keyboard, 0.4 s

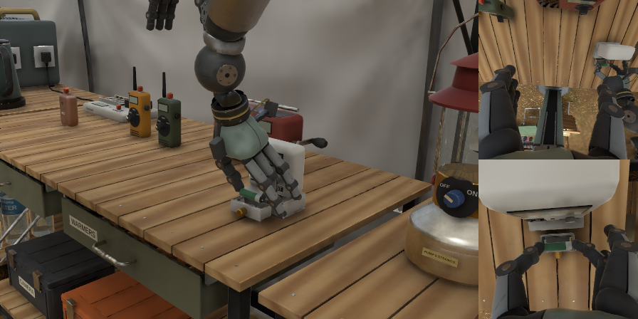R 31 311 833, 25 93 28, 75 0 -67, 44, tips 0 -32 145, 23 78 145, 0 30 146, -23 80 145. L -109 44 1020, 0 100 0, 71 0 -70, 126, tips 0 76 145, 23 -74 147, 0 -74 147, -23 -74 147. Camera 364, 1 30 96, 100 -3 0

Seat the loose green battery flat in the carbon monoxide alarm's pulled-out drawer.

R> d3 f8 w3 x14 thumb 0 -8 2 middle 0 12 3
